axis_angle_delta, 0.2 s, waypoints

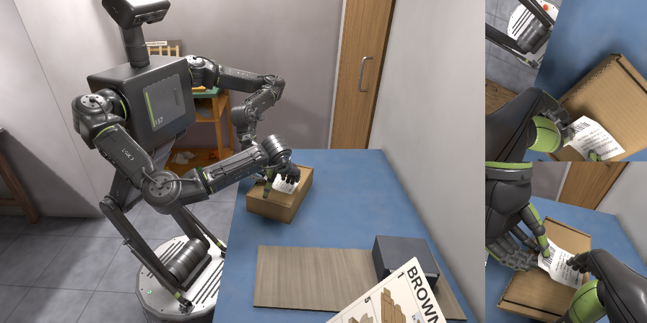R 474 38 107, -21 -6 -98, 12 99 -9, 96, tips 15 -12 123, 21 106 124, 4 106 125, -12 107 121, -28 104 102. L 415 94 96, 79 -11 -60, 61 5 79, 0, tips 15 -42 124, 22 -52 125, 3 -55 124, -12 -50 122, -28 -52 109. Base. Camera 798 -650 694, -46 71 -54, 86 51 -6

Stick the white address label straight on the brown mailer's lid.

right position: 0.0 0.6 -1.5; rotation: 0.76 -0.64 -0.13 0.3; thumb: 0.0 0.0 0.0; index: 0.0 0.0 0.0; middle: 0.0 -0.1 0.0; little: 0.0 0.0 0.0
left position: 0.2 0.1 0.2; rotation: 0.17 0.52 -0.84 0.2; thumb: 0.0 0.0 -0.1; index: 0.0 0.0 0.0; middle: 0.0 0.0 0.0; ring: 0.0 0.0 0.0; little: 0.0 0.0 0.0
base: 0.0 0.0 0.0
